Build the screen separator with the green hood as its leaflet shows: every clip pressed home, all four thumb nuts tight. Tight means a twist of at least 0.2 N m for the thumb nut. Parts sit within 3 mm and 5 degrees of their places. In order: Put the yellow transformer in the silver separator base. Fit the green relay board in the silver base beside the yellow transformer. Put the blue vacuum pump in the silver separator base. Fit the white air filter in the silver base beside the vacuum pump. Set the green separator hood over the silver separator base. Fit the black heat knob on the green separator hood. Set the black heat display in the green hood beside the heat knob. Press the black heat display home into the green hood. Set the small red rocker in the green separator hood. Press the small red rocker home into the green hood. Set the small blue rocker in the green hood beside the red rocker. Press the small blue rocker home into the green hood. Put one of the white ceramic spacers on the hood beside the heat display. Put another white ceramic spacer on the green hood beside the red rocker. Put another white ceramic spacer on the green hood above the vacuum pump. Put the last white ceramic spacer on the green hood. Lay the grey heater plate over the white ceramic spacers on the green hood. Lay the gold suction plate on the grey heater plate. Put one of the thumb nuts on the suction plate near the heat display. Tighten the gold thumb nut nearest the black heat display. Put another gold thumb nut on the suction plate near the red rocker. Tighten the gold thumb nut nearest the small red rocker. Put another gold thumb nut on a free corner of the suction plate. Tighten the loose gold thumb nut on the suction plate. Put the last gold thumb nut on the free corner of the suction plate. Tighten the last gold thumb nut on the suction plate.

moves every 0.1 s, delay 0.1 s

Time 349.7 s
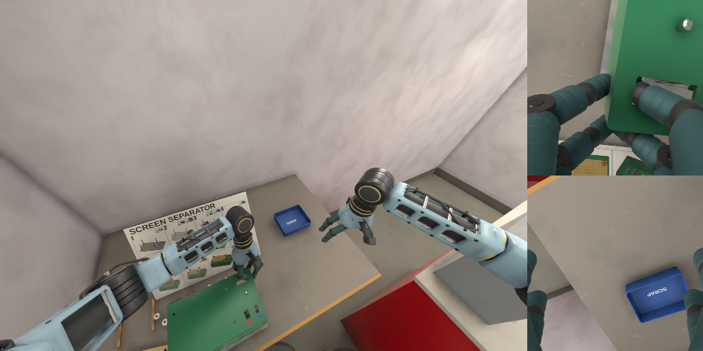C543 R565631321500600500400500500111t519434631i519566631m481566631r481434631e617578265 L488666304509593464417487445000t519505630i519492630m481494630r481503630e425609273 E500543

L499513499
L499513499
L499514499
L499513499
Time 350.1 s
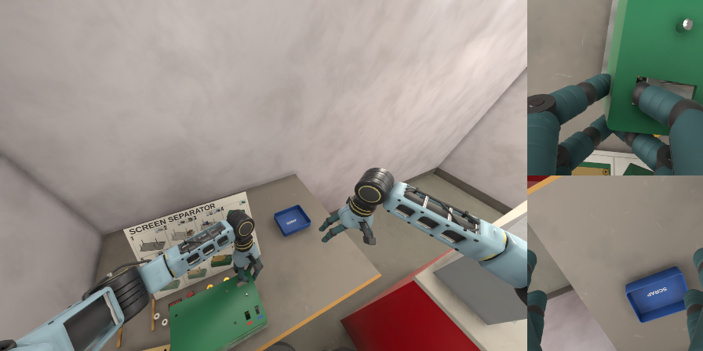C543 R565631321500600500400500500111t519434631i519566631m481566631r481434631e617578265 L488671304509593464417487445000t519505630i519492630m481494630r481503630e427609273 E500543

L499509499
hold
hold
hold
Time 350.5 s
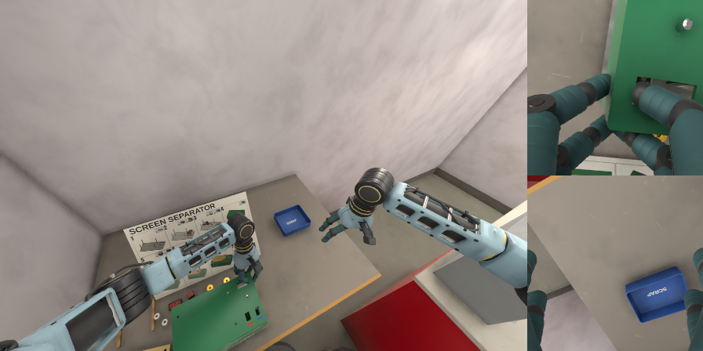C543 R565631321500600500400500500111t519434631i519566631m481566631r481434631e617578265 L488675304509593464417487445000t519505630i519492630m481494630r481503630e427610273 E500543

hold
hold
hold
L498498499
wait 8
L502498498
L504499497
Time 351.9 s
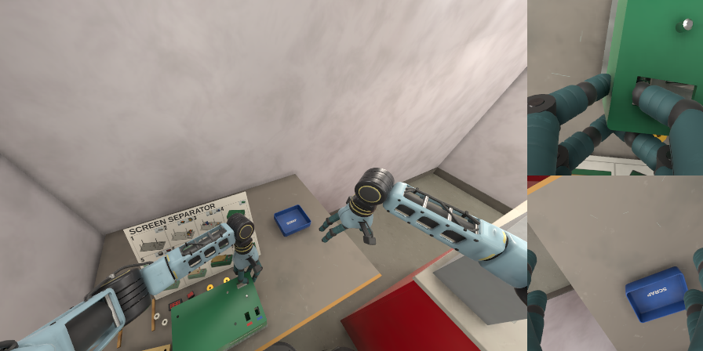C543 R565631321500600500400500500111t519434631i519566631m481566631r481434631e617578265 L488675304509593464417487445000t519505630i519492630m481494630r481503630e427610273 E500543

hold
hold
hold
L499498499
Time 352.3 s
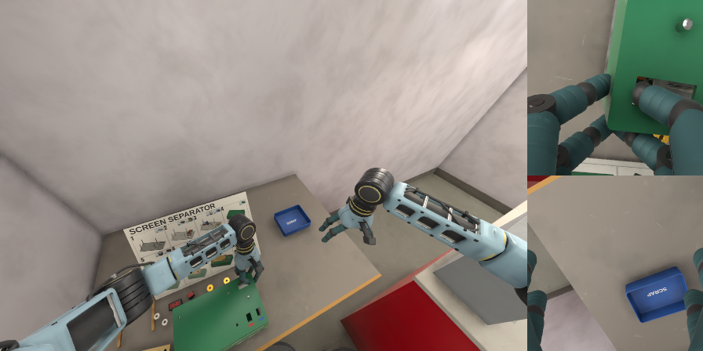C543 R565631321500600500400500500111t519434631i519566631m481566631r481434631e617578265 L489675304509593464417487445000t519505630i519492630m481494630r481503630e428610273 E500543

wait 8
L499499499
L499500498
L500501498t499477485i501538469
L500502498
L500502499
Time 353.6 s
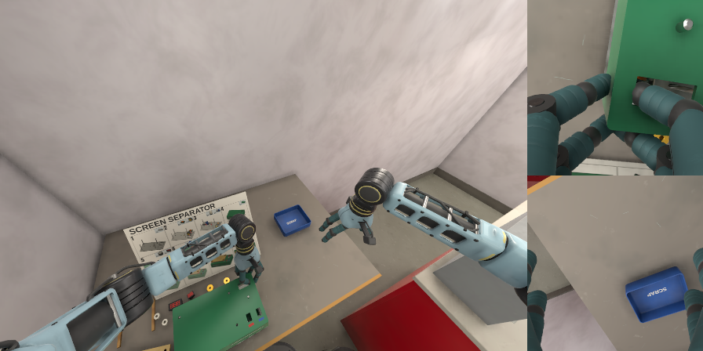C543 R565631321500600500400500500111t519434631i519566631m481566631r481434631e617578265 L489675303509593464417487445000t518505630i519492630m481494630r481503630e428610273 E500543

L499502499i501537469
hold
L498501499
L498501499
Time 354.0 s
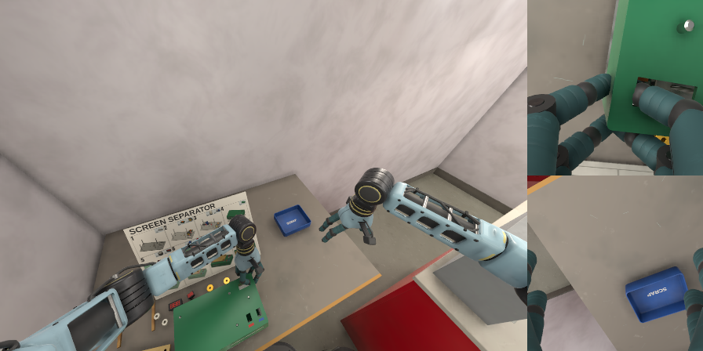C543 R565631321500600500400500500111t519434631i519566631m481566631r481434631e617578265 L489676303509593464417487445000t518505630i519492630m481494630r481503630e428610272 E500543

L498502499
L499502499
L499501499
hold
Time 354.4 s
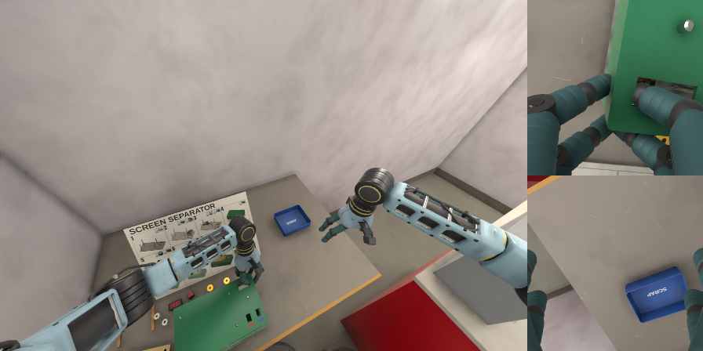C543 R565631321500600500400500500111t519434631i519566631m481566631r481434631e617578265 L489677303509593464417487445000t518505630i519492630m481494630r481503630e428610272 E500543

hold
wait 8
L499500499
L499502499
L499504499
